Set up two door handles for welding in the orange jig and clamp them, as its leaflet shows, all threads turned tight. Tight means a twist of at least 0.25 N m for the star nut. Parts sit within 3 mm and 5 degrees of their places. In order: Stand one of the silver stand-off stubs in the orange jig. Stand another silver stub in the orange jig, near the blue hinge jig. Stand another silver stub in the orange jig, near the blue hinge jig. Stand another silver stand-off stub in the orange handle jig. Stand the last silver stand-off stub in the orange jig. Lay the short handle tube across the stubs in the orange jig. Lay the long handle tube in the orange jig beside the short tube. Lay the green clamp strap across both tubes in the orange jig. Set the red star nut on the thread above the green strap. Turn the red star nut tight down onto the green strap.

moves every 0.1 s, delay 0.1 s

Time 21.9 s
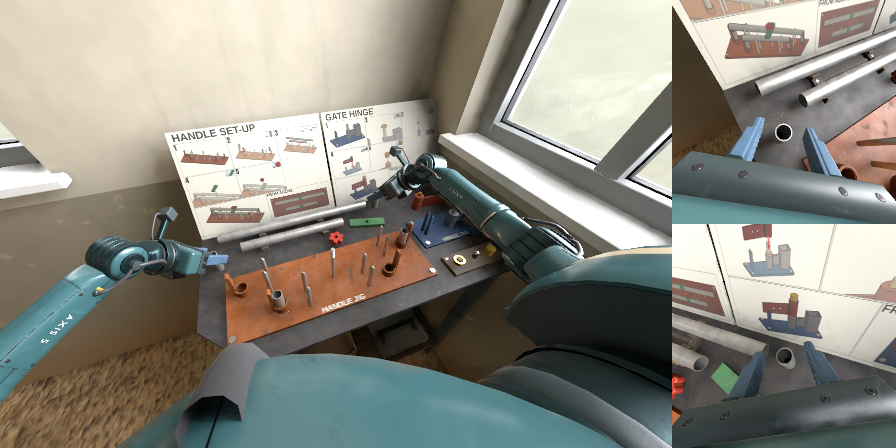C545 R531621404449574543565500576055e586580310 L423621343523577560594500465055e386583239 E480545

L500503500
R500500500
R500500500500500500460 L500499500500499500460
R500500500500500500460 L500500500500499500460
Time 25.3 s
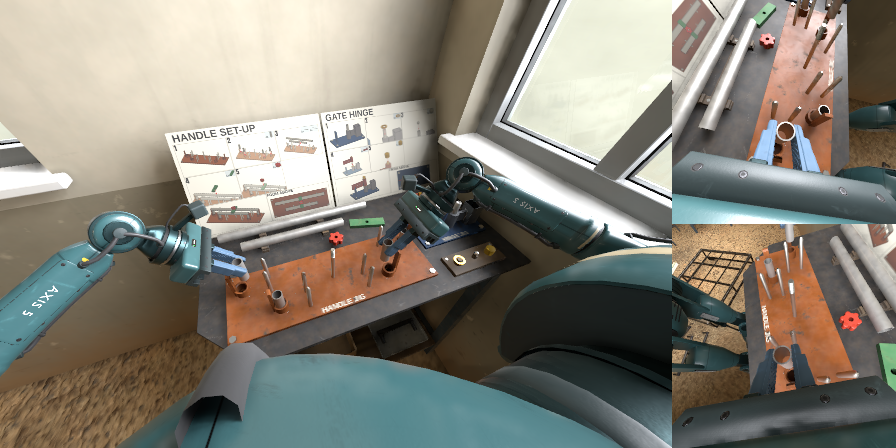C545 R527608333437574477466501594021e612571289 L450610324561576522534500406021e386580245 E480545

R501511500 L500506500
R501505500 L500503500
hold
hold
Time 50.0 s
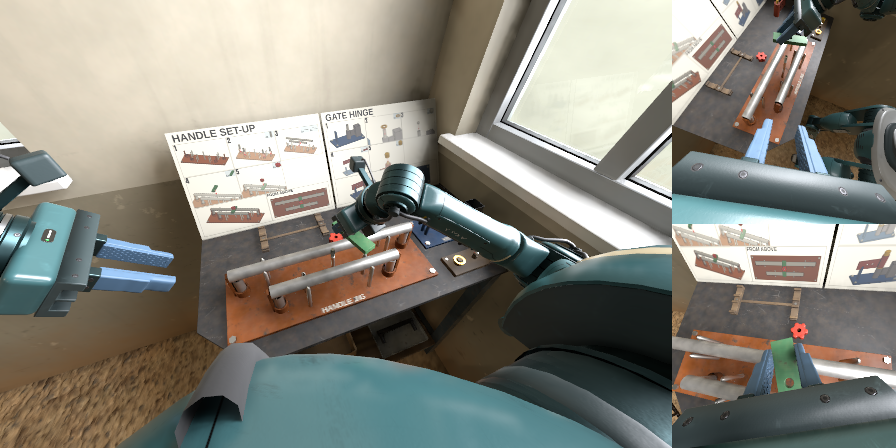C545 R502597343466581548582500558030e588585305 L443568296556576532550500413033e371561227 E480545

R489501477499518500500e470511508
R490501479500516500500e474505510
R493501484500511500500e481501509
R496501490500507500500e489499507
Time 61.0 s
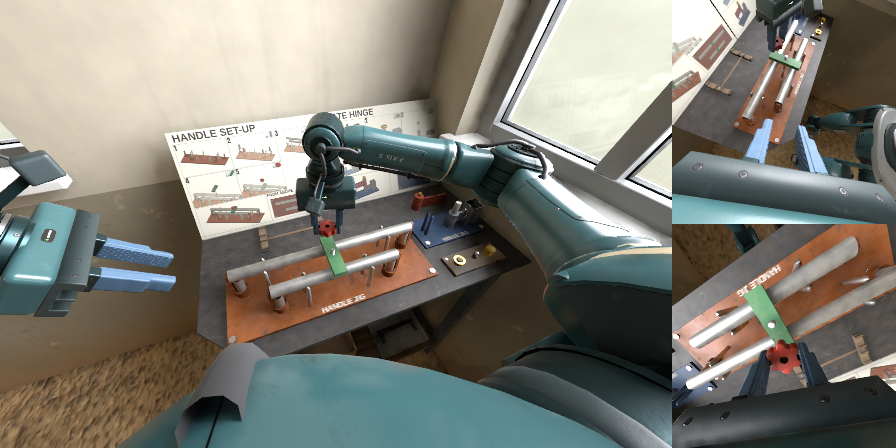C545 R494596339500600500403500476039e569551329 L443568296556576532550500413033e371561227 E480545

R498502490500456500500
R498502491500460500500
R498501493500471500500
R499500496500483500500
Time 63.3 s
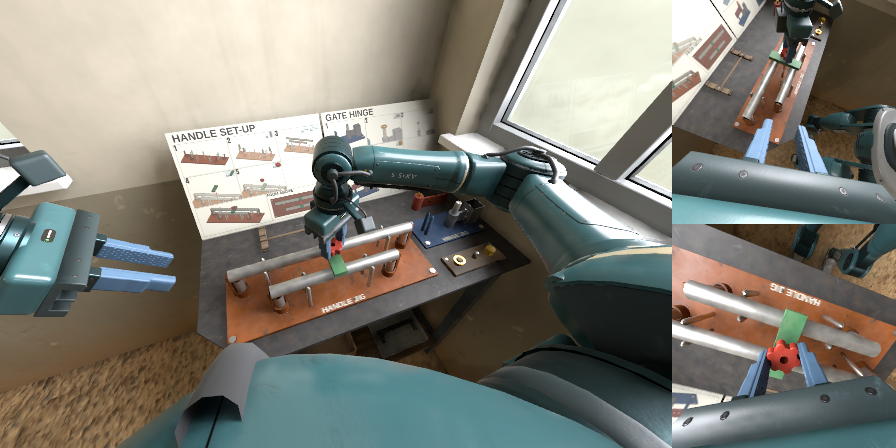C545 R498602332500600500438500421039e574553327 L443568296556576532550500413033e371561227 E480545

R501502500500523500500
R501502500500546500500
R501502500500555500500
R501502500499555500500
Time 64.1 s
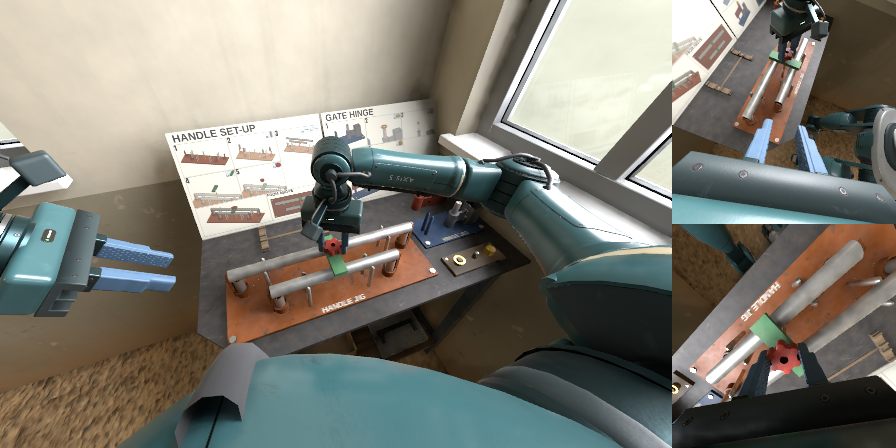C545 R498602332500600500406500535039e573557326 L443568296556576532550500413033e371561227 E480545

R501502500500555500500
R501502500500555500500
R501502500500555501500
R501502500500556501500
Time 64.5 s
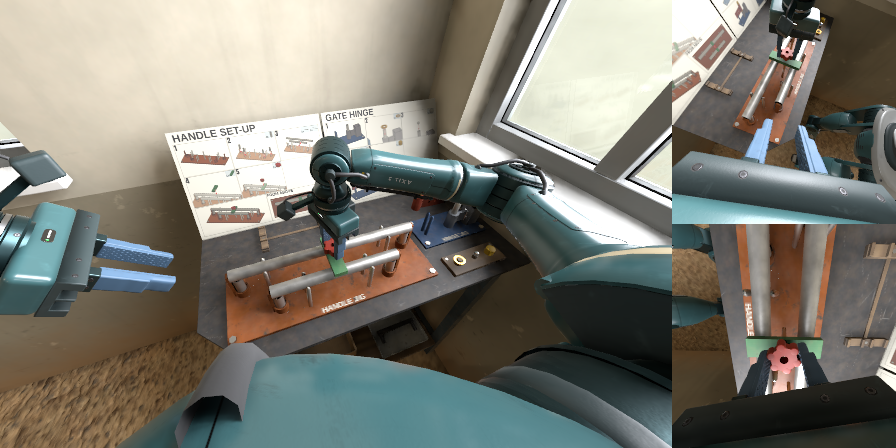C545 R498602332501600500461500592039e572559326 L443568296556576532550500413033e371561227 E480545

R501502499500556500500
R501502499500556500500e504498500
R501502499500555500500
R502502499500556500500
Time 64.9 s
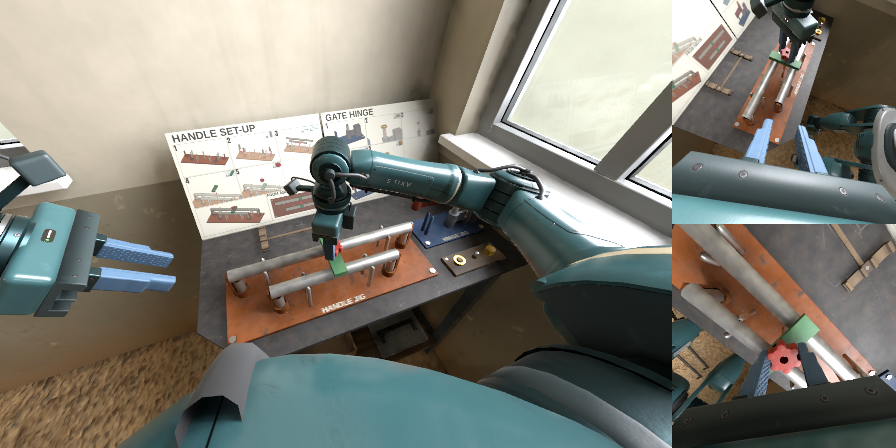C545 R498602332500600500532500595039e572560326 L443568296556576532550500413033e371561227 E480545

R501502499500555500500
R501502499500555500500e502499500
R501502499500555500500e503494501
R501502499500556500500
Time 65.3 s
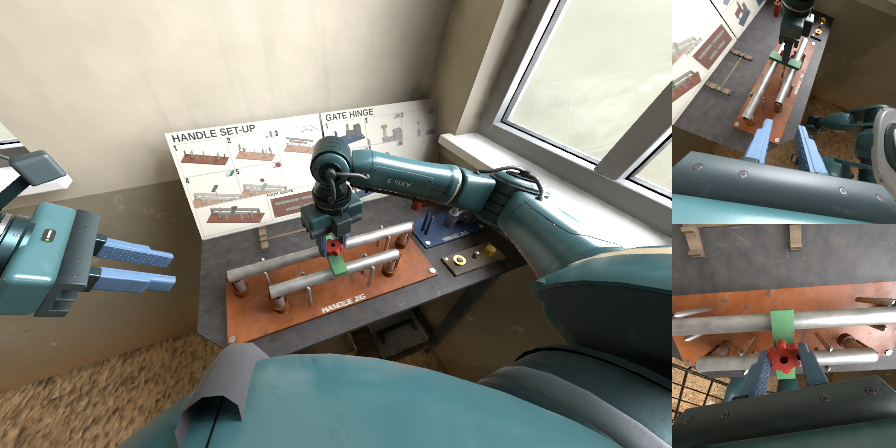C545 R498602332500600500591500541039e572560326 L443568296556576532550500413033e371561227 E480545

R501502499500556500500
R501502499500555500500e501504499
R501502499500555500500e502496501
R501502499500555500500
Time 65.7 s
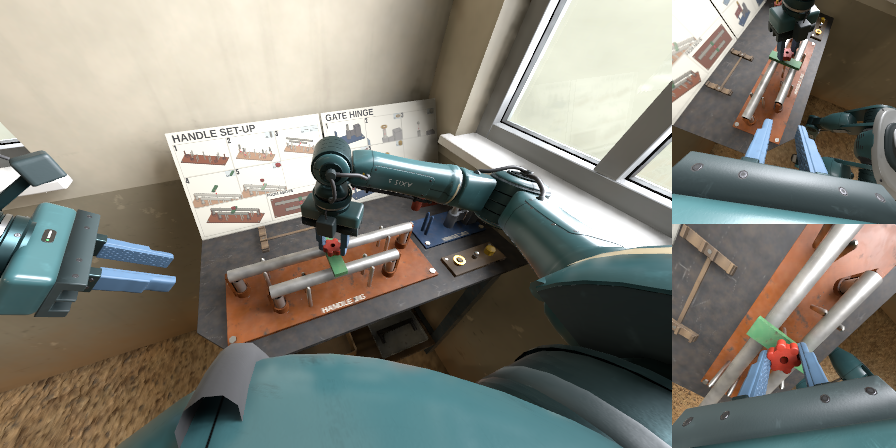C545 R498602332500600500592500460039e572561325 L443568296556576532550500413033e371561227 E480545

R501502499500556500500
R501502499500551500500
R500502499500532500500
R500502499500512500500
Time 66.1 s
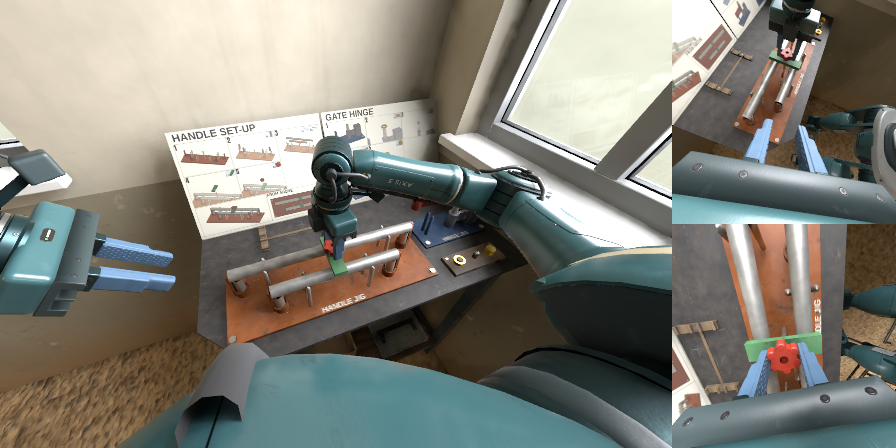C545 R498602332500600500529500404039e572562325 L443567296556576532550500413033e371561227 E480545

hold
hold
R501502499500500500513
hold
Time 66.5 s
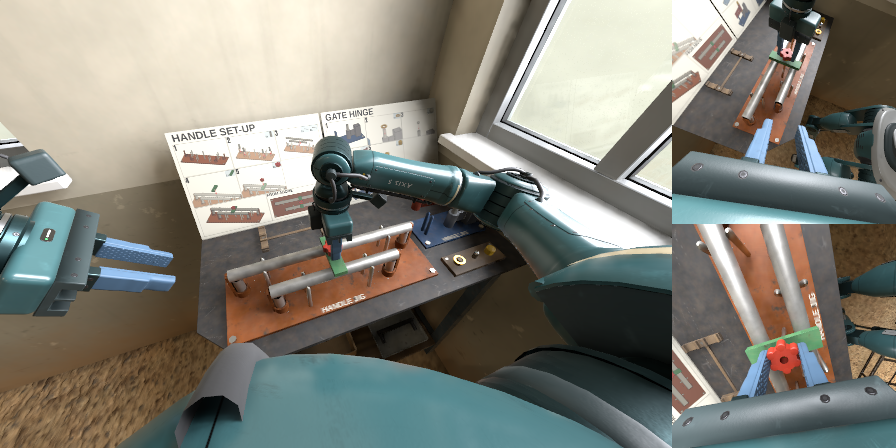C545 R498602332500600500525500403039e572562325 L443567296556576532550500413033e371561227 E480545

hold
hold
R500500500500497500500
R499500500500478500500
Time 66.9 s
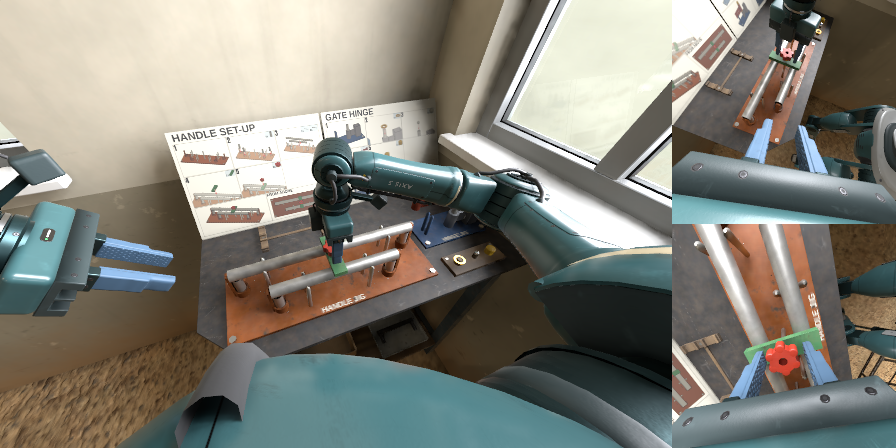C545 R498602331500600500526500403052e572562325 L443567296556576532550500413033e371561227 E480545

R500500500500458500500
R500500500500448500500
R500499501500447500500
R500499501500447500500e502490502
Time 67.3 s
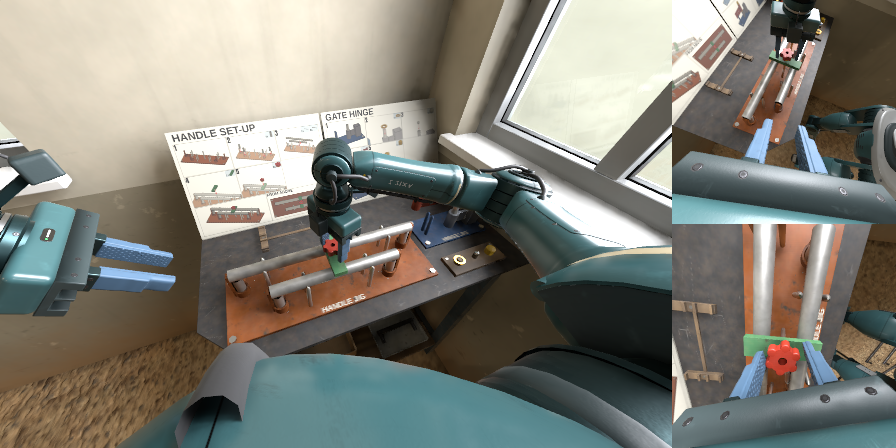C545 R498602331500600500571500429052e573560325 L443567296556576532550500413033e371561227 E480545

R500500500500447500500
R500500500500447500500
R500500500500447500500
R500500500500447501500
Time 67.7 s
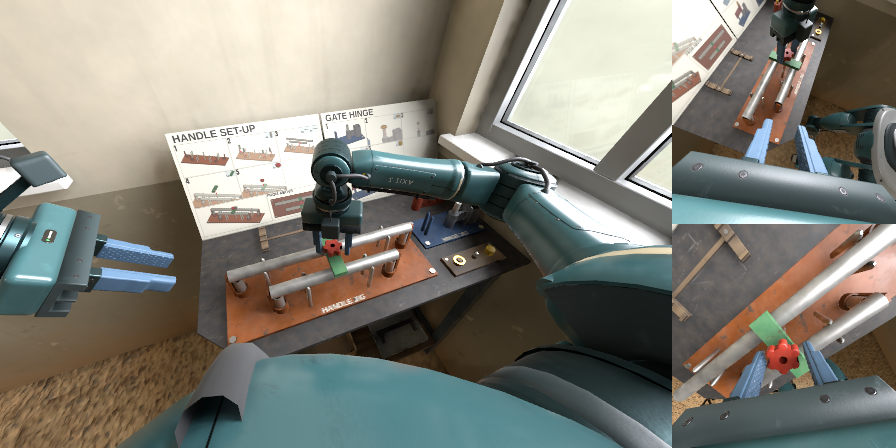C545 R498603332500600499600500502052e573557326 L443568296556576532550500413033e371561227 E480545

R500500500500447501500
R500500500500447500500
R500500500501447500500
R500499500500446500500
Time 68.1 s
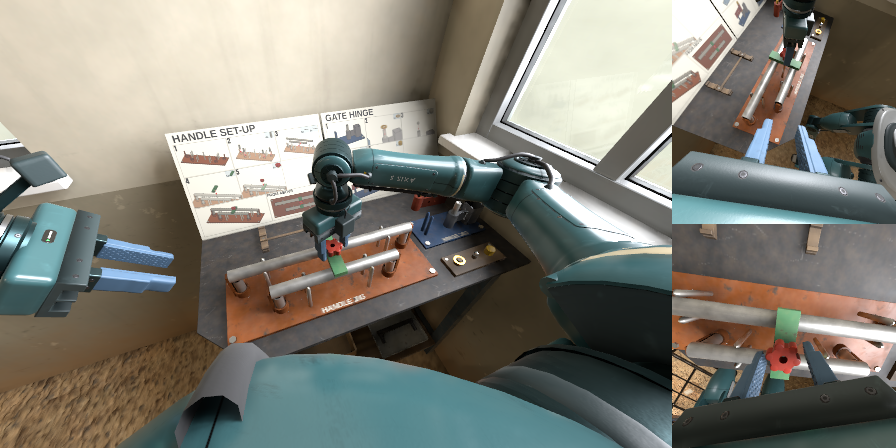C545 R498603332500600499569500573052e573555327 L443568296556576532550500413033e371561227 E480545

R500499500500446500500
R500500500500447500500
R500500500500447500500
R500500500500447500500
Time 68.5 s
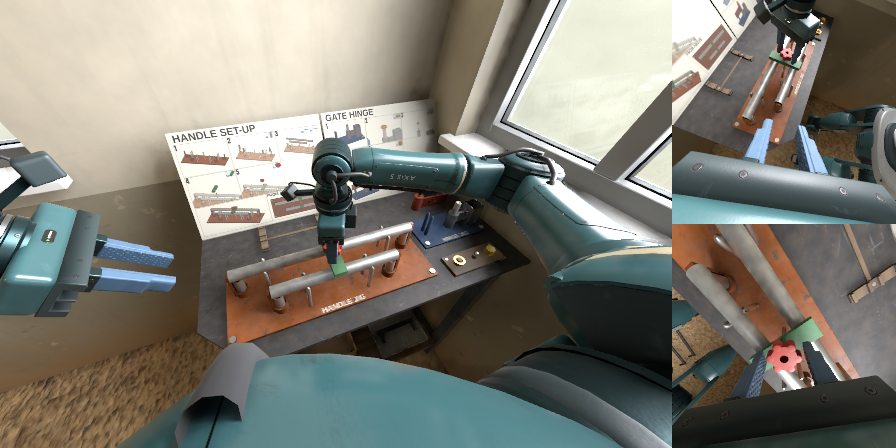C545 R498603332500600500495500600052e574554327 L443568296556576532550500413033e371561227 E480545

R500500500500447500500
R500500500500446500500e501494501
R500500500500446500500
R500500500500447500500
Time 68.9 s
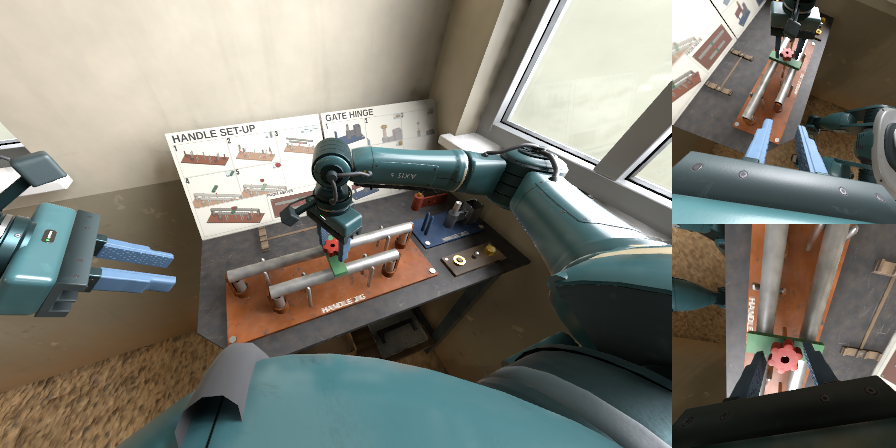C545 R498602332500600500424500565052e574551327 L443568296556576532550500413033e371561227 E480545

R500500500500447500500
R500499500500446500500
R500499500500447500500
R500500500500447500500
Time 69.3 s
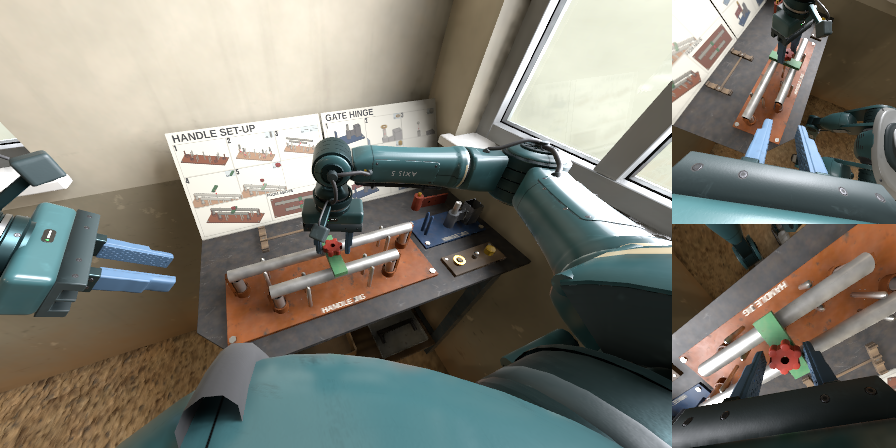C545 R498602331500600500400500490052e574550327 L443568296556576532550500413033e371561227 E480545

R500500500500450500500
R500500500500470500500
R500500500500489500500
hold
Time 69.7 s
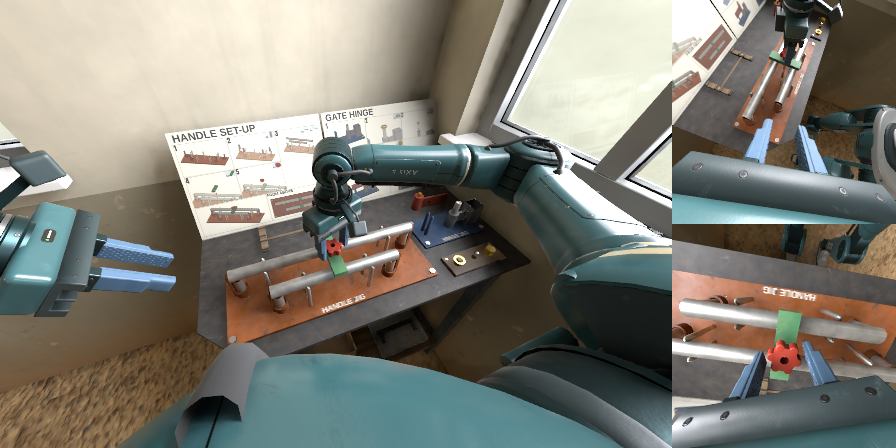C545 R498602331500600500427500431052e574549328 L443568296556576532550500413033e371561227 E480545

R500500500500500500460
R500500500500501500460
R500500500500501500460
R500500500500500500460
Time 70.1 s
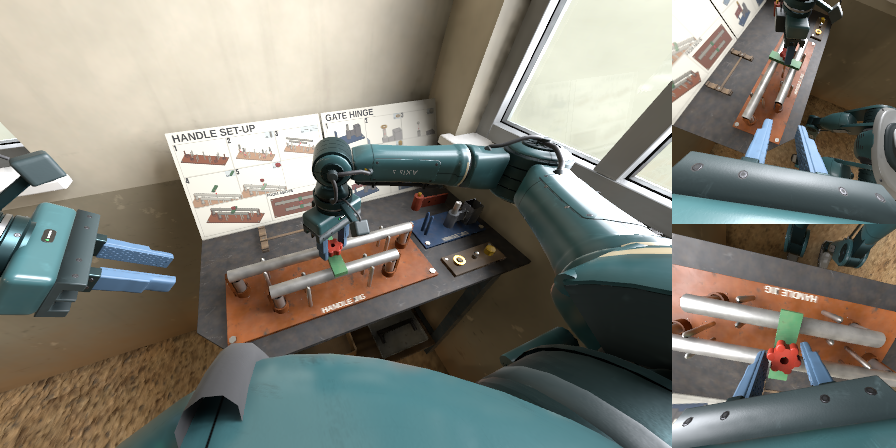C545 R498602331500600500429500430041e574549328 L443568296556576532550500413033e371561227 E480545

hold
hold
R500500500500504500500e499495501
R500500500500523500500e500498500
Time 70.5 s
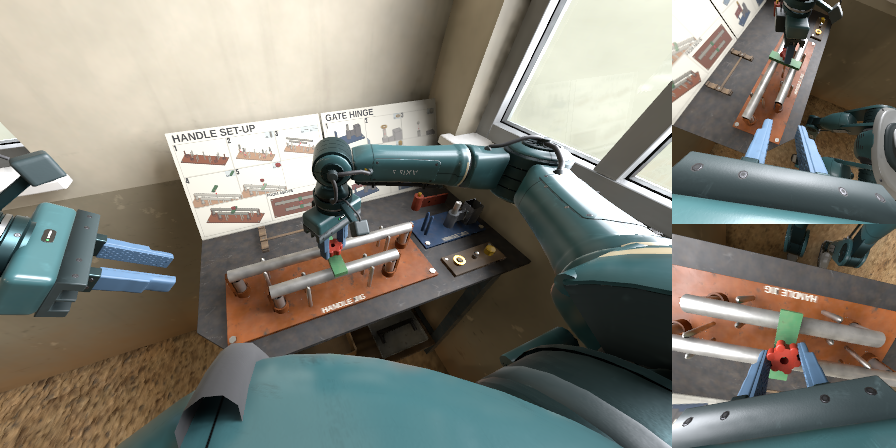C545 R498602331500600500428500430039e574549328 L443568296556576532550500413033e371561227 E480545

R500500500500542500500
R500500500500551500500
R500500501500553500500
R501500501500553500500
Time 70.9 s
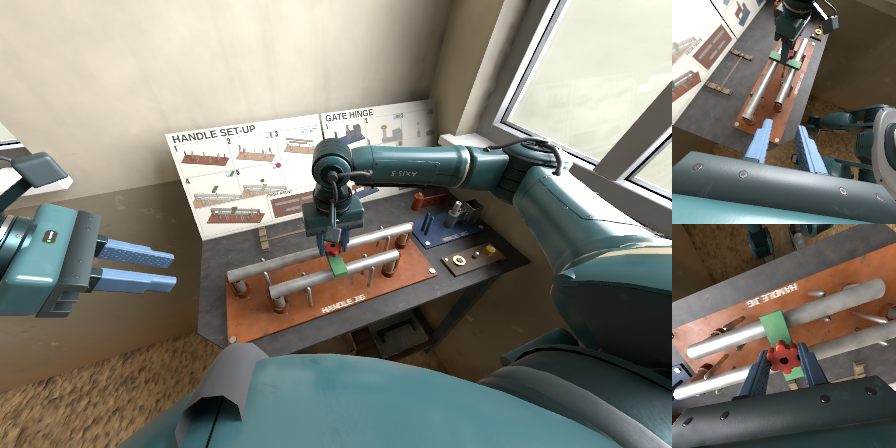C545 R498603331500600500401500486039e574549328 L443568296556576532550500413033e371561227 E480545

R501500501500553500500
R501500501500554500500
R501500500500554500500
R502500500500554500500
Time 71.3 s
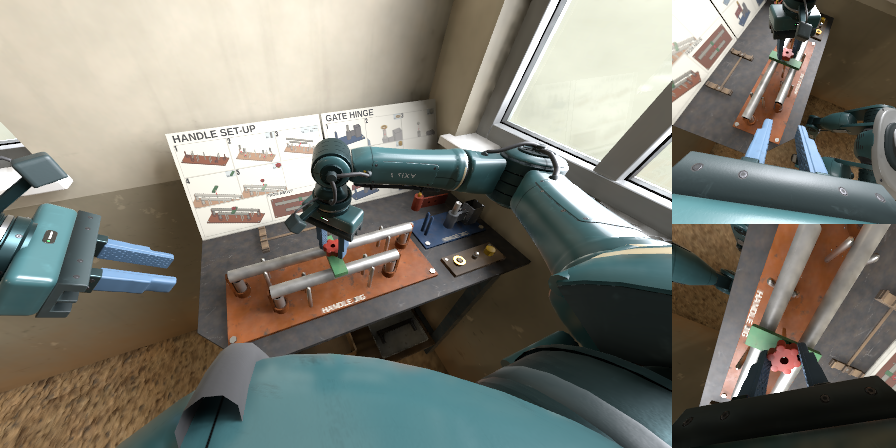C545 R498603331500600500421500561039e574551327 L443568296556576532550500413033e371561227 E480545

R502500500500553500500
R502500500500553500500e501501500
R502500500500553500500
R502500500500554500500
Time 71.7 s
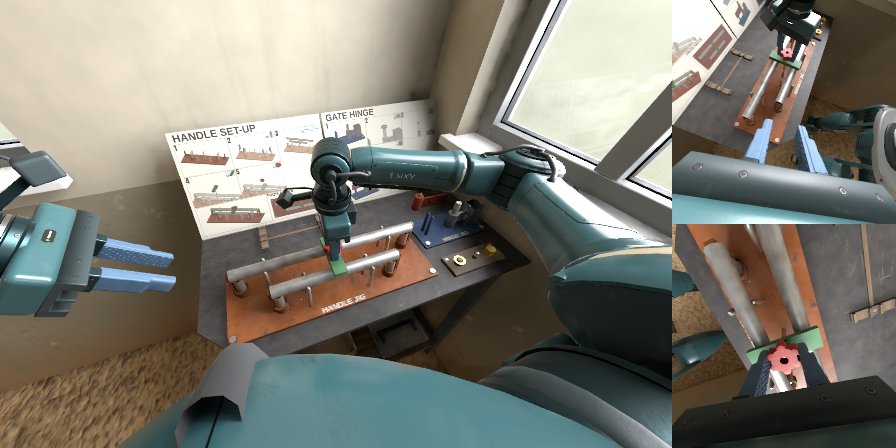C545 R498602332500600500489500599039e573552327 L443568296556576532550500413033e371561227 E480545

R502500499500554500500
R502501499500554500500
R502501499500553500500
R502501499500553501500
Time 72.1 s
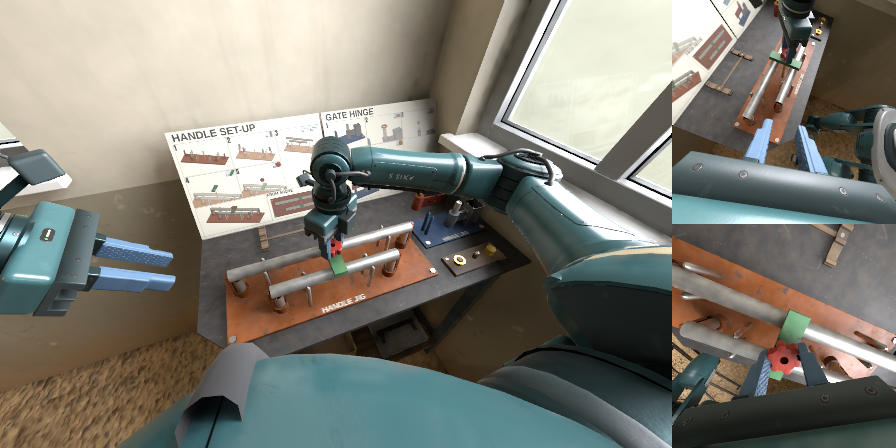C545 R498602332500600500564500576039e573554327 L443567296556576532550500413033e371561227 E480545

R502501498500554501500
R502501498500553500500
R501501498499553500500
R501501498500553500500
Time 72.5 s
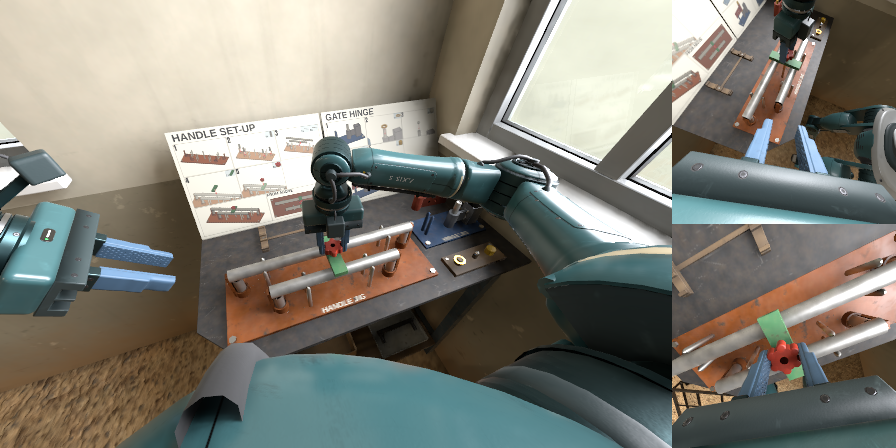C545 R498602332500600500600500506039e573557326 L443567296556576532550500413033e371561227 E480545

R501501498500553500500
R501501498500554501500
R500501498500553501500
R500501498500553501500
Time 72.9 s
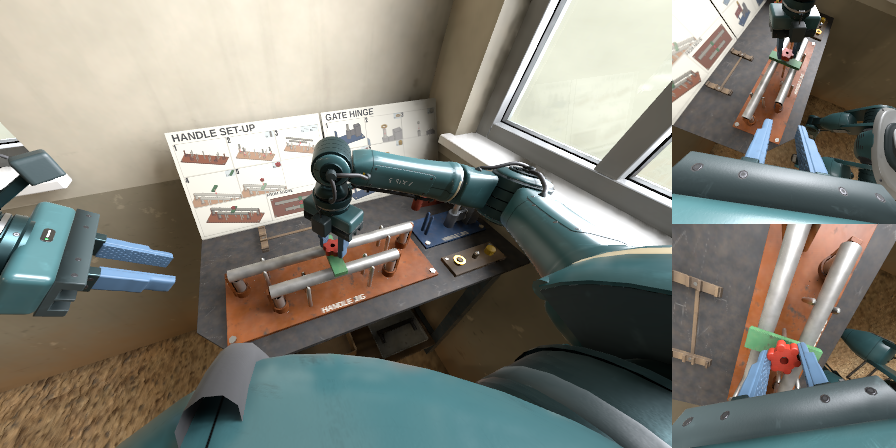C545 R498602332500600500566500425039e572560325 L443567296556576532550500413033e371561227 E480545

R500501499500549501500e500502499
R500501499500531501500
hold
hold
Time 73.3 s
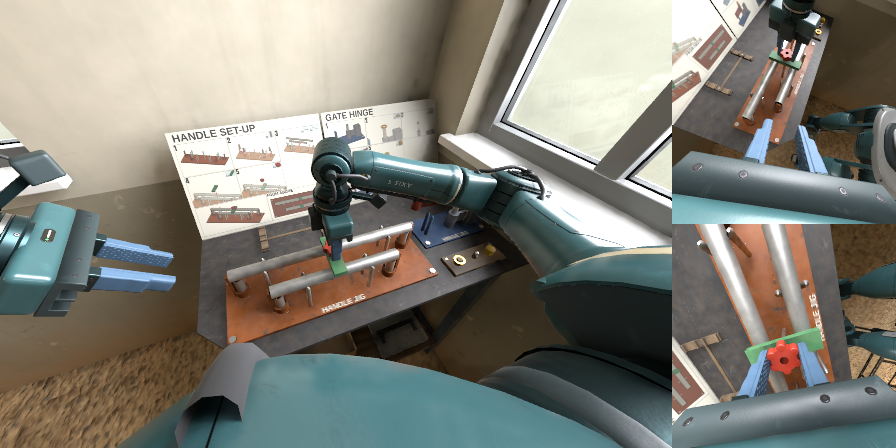C545 R498602332500600500525500403039e572561325 L443568296556576532550500413033e371561227 E480545

hold
R500501499500500500514
hold
hold
hold
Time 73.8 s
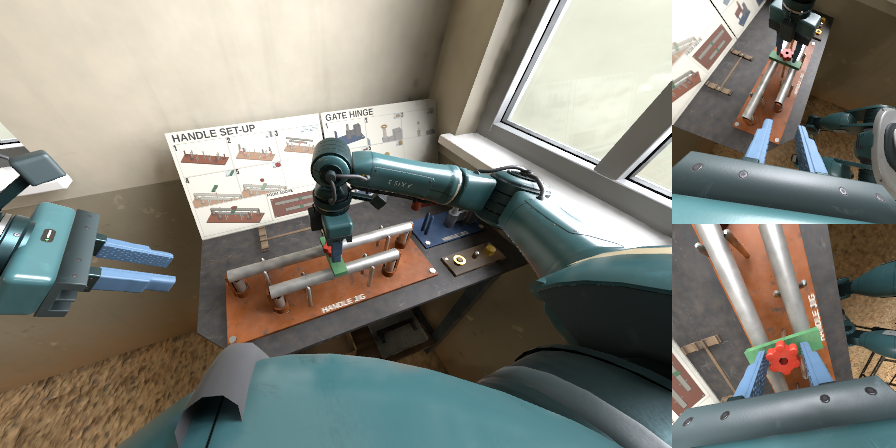C545 R498603332501600500524500403050e572561325 L443568296556576532550500413033e371561227 E480545

R499499500500488501500
R499499500500466501500
R500500500500452500500
R501500500500448500500
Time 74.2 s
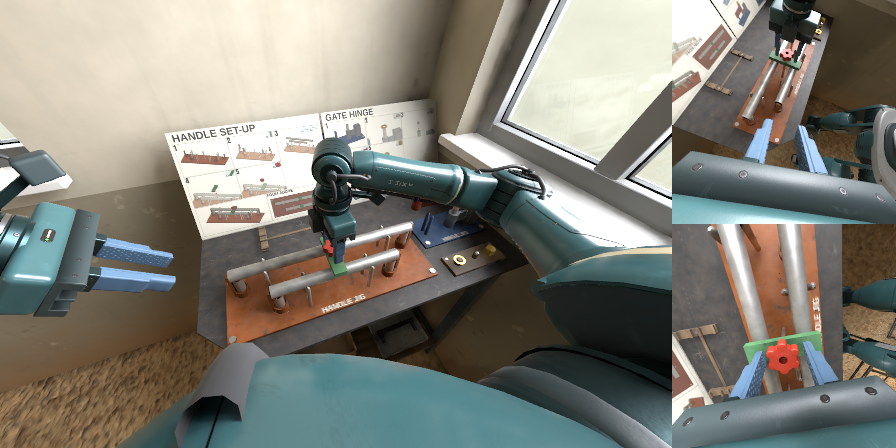C545 R498602331500600500555500417053e573560326 L443567296556576532550500413033e371561227 E480545

R500500500500447500500
R500500500501446500500
R500500500500447500500
R500500500500447500500
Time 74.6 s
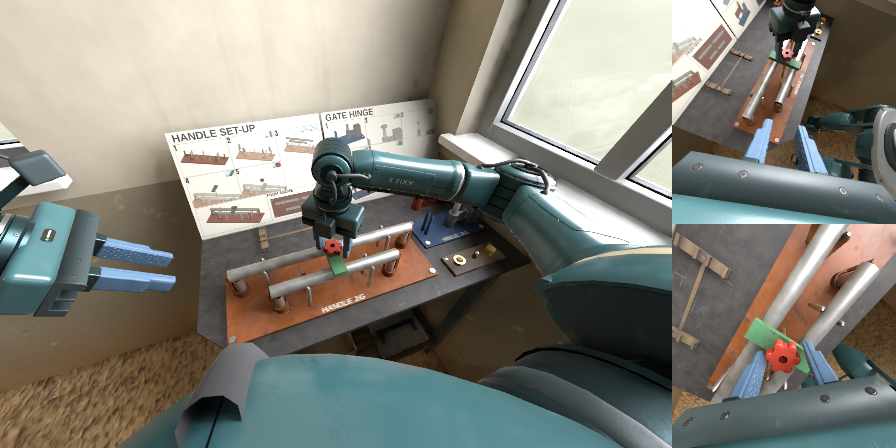C545 R498602331500600500596500472053e573558326 L443567296556576532550500413033e371561227 E480545

R500500500500447500500
R500500500500447500500
R500500501500447500500
R500500500500447500500
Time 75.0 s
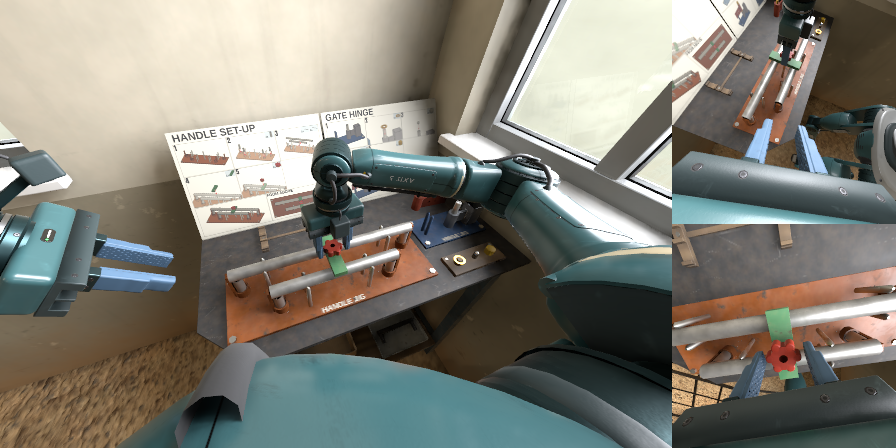C545 R498602331500600500587500549053e573556327 L443567296556576532550500413033e371561227 E480545

R500500500500446500500
R500500500500447500500
R500500500500447500500e503493501
R500500500500447500500
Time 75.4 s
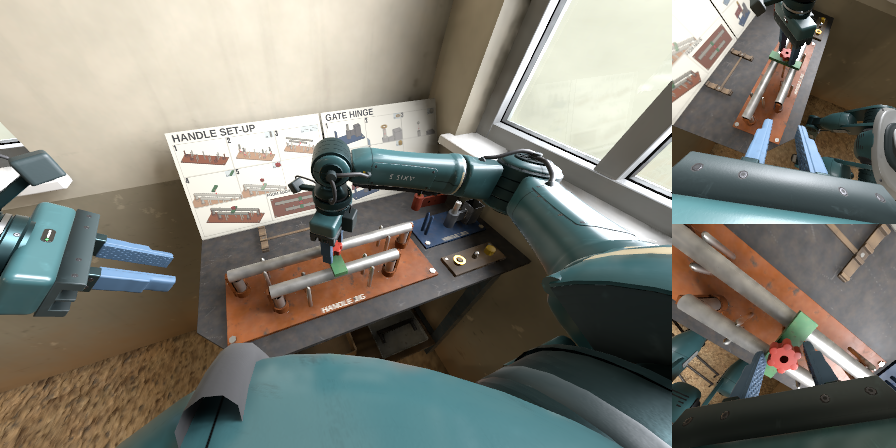C545 R498603332501600500524500597053e573554327 L443567296556576532550500413033e371561227 E480545

R500499500500446500500
R500500500500447500500
R500500500500447500500
R500500500500447500500
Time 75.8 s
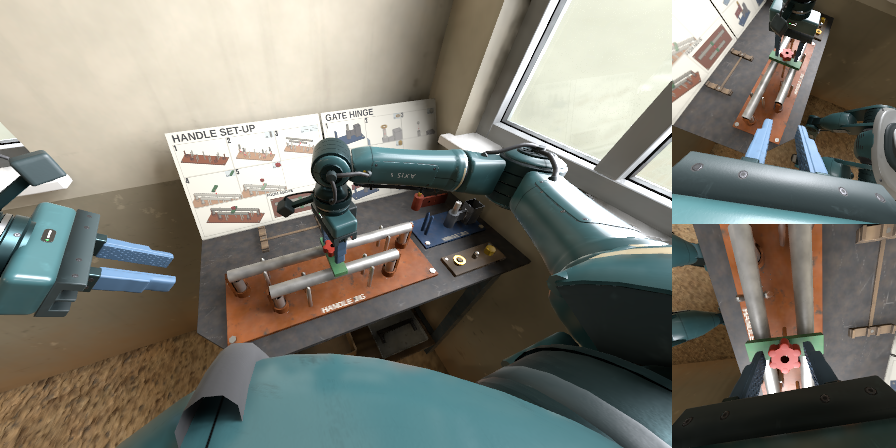C545 R498603332501600500447500585053e574552327 L443568296556576532550500413033e371561227 E480545

R500500500500447500500
R500500500500447500500
R500500500500446500500
R500500500500446500500
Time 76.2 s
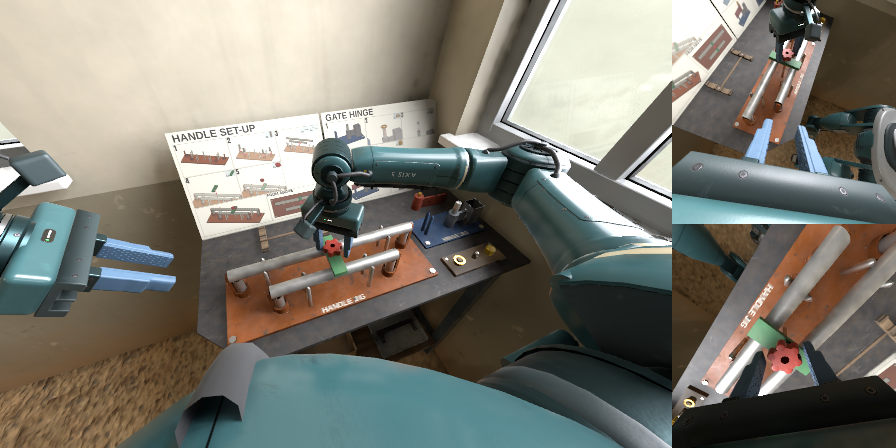C545 R498603332500600500402500521053e574550327 L443568296556576532550500413033e371561227 E480545

R500500500500447500500
R500500500500447500500e500493501
R500500500500458500500
R500500500500480500500
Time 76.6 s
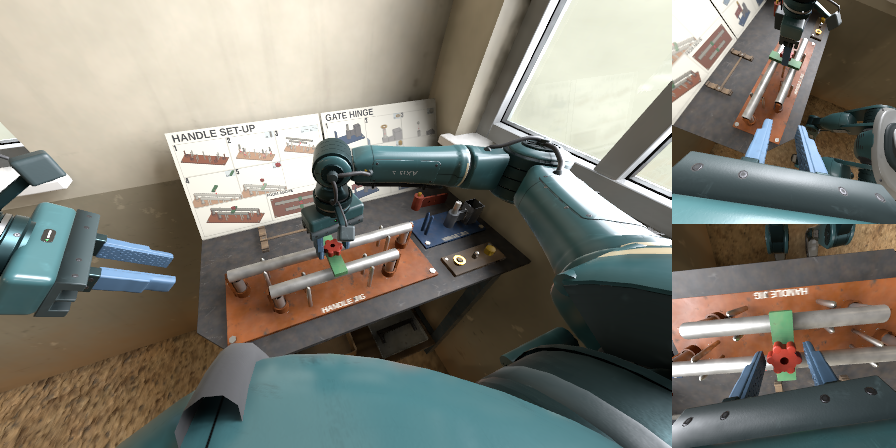C545 R498602331500600500422500437053e574548328 L443567296556576532550500413033e371561227 E480545

R500500500
hold
R500500500500500500460
R500500500500500500460
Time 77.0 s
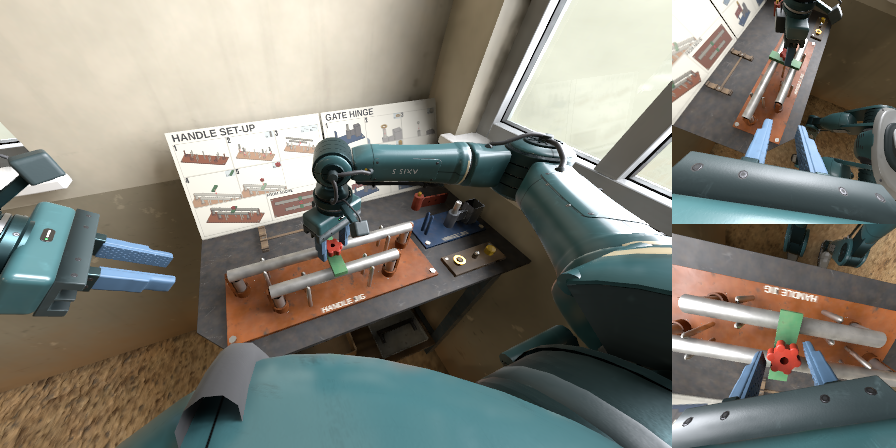C545 R498602331500600500428500430053e574548328 L443567296556576532550500413033e371561227 E480545

R500500500500500500460
R500500500500500500461
hold
hold
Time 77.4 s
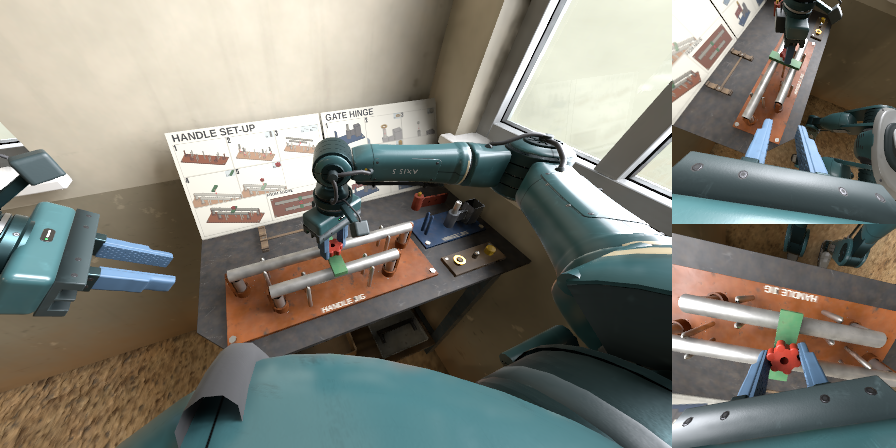C545 R498602331500600500429500430039e574548328 L443567296556576532550500413033e371561227 E480545

R500500500500512500500
R500500500500534500500
R500500500500549500500
R500500500500553500500
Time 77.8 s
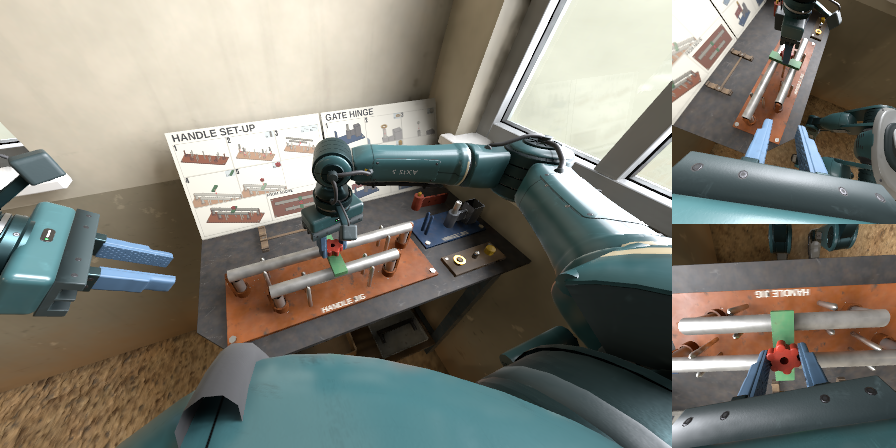C545 R498602331500600500410500457039e574548328 L443567296556576532550500413033e371561227 E480545

R501500500500553500500
R501500501500553500500
R501500501499553500500
R501500500500553500500
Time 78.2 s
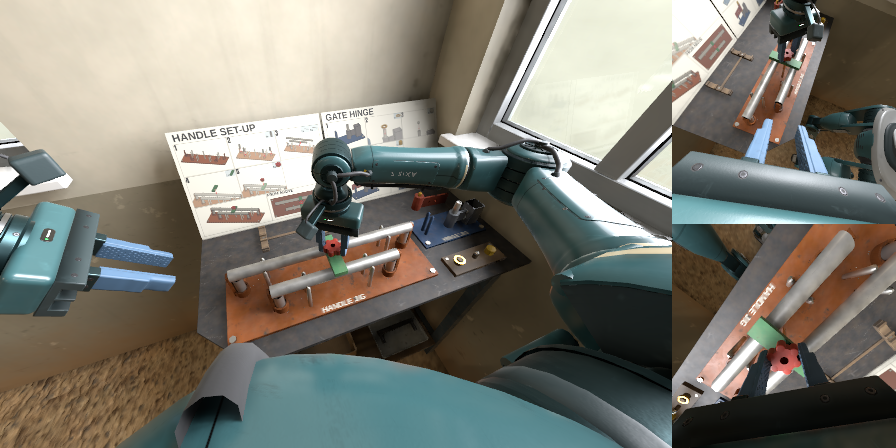C545 R498602332500600500410500544039e574551328 L443567296556576532550500413033e371561227 E480545

R501500500500553500500
R502500500499553500500
R502500500500554500500
R502500500500554500500
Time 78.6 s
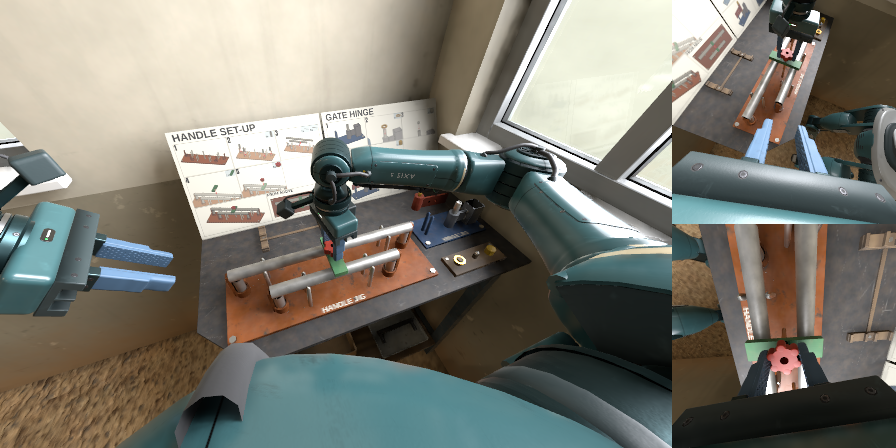C545 R498602332500600500470500595039e573553327 L443567296556576532550500413033e371561227 E480545

R502500500500554500500
R502500499500554500500e502502499
R502500499500553500500
R502500499500553500500
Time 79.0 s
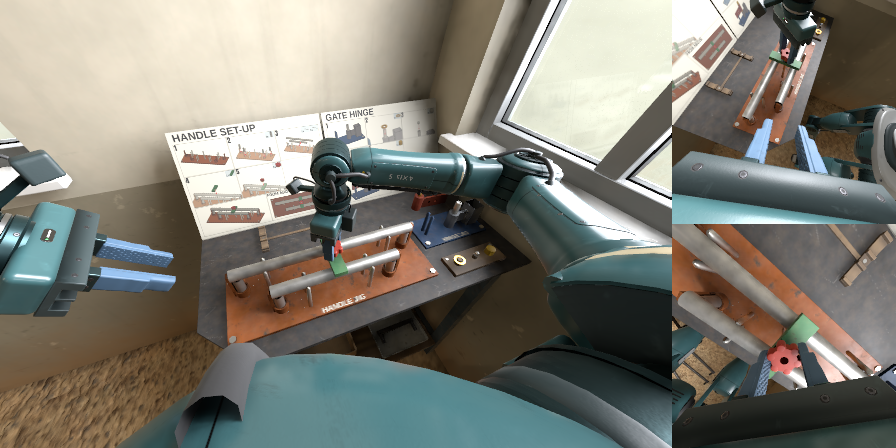C545 R498603332500600500539500592039e573554327 L443568296556576532550500413033e371561227 E480545

R502500499500553501500
R502500499500554501500
R502500498500554500500
R501500498500554500500
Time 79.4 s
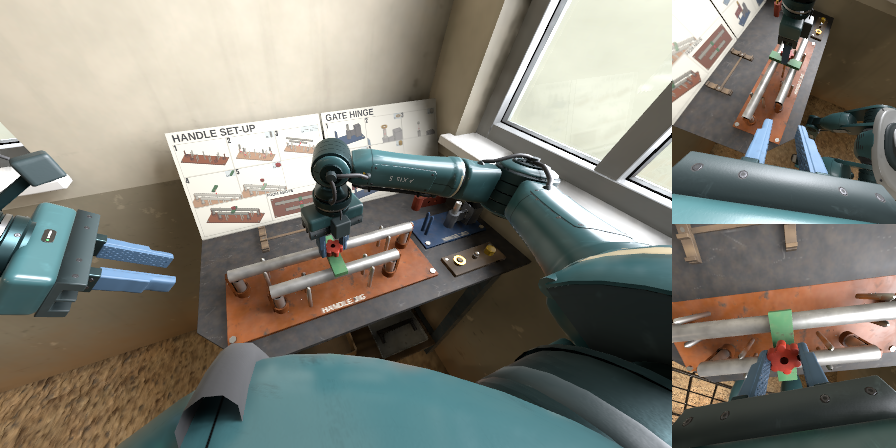C545 R498603332500600500594500535039e573556326 L443568296556576532550500413033e371561227 E480545

R501500498500553500500
R501500498500553501500
R501500498500552501500
R501500498500553501500
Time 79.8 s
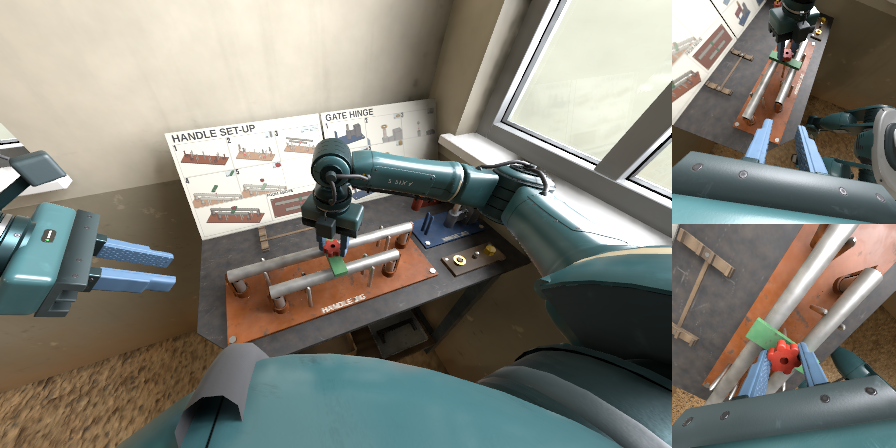C545 R498603332500600500586500449039e573559326 L443568296556576532550500413033e371561227 E480545

R500500498500553501500e500503499
R500500499500553501500
R500500499500541501500
R500500499500520501500
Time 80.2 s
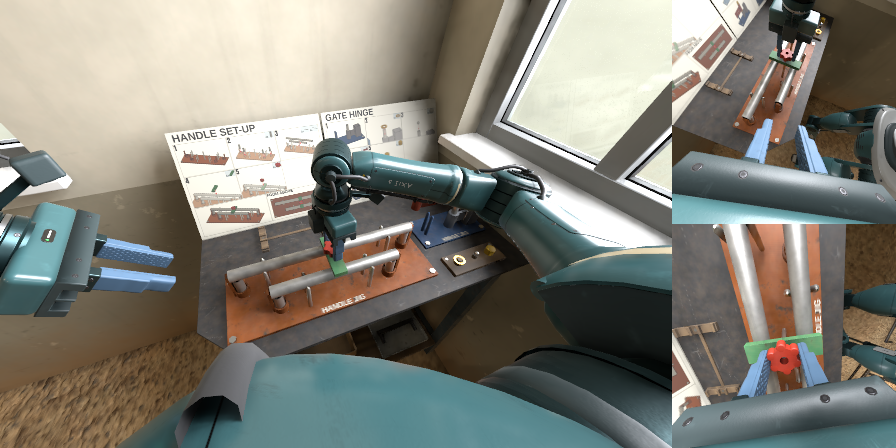C545 R498603332500600500534500406039e572561325 L443568296556576532550500413033e371561227 E480545

hold
hold
R500500499500500501513
hold
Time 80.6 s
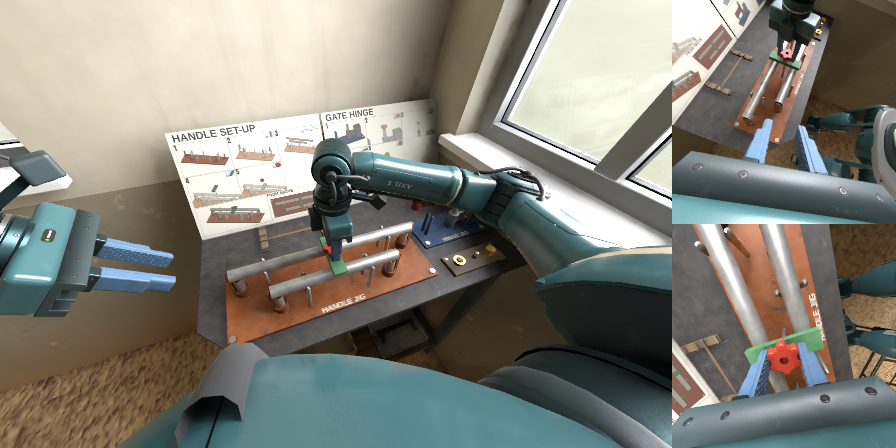C545 R498603332500600500525500403039e572561325 L443568296556576532550500413033e371561227 E480545

hold
hold
R500500500500496500500
R500500500500477500500
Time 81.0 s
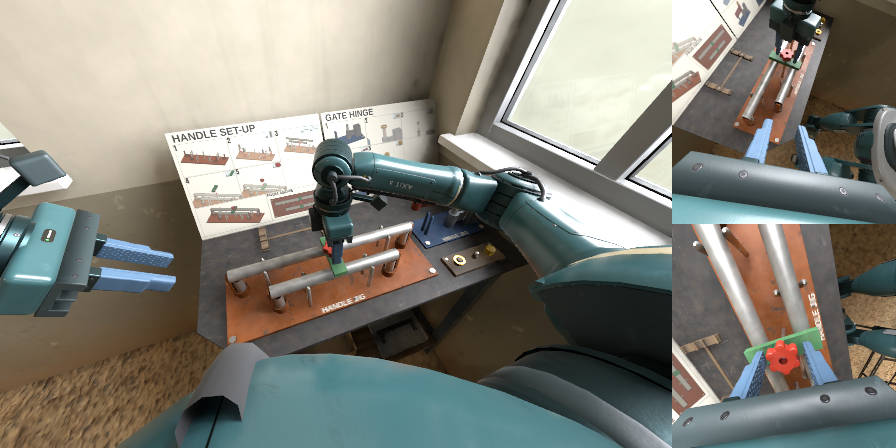C545 R498603331500600500525500403052e573561325 L443568296556576532550500413033e371561227 E480545

R500500500500458500500
R500500500500449500500
R500500500501447500500
R500500501501446500500
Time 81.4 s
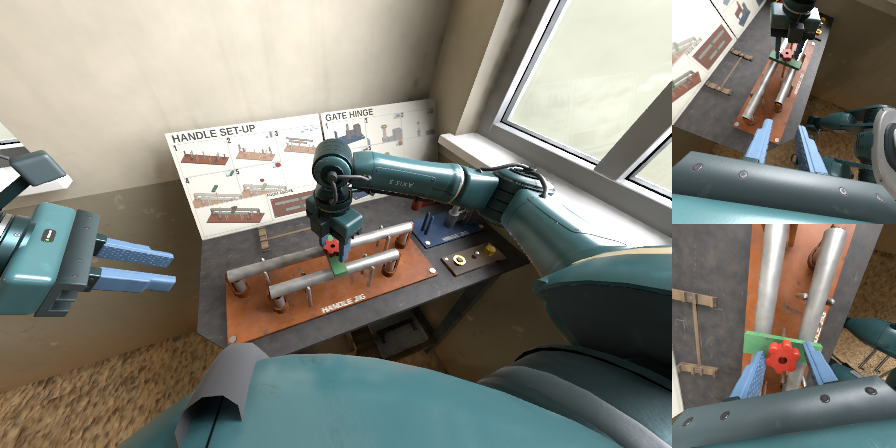C545 R498603331500600500577500436052e573560325 L443568296556576532550500413033e371561227 E480545

R500500500500446500500
R500500500500446500500
R500500500500447500500
R500500500500447500500
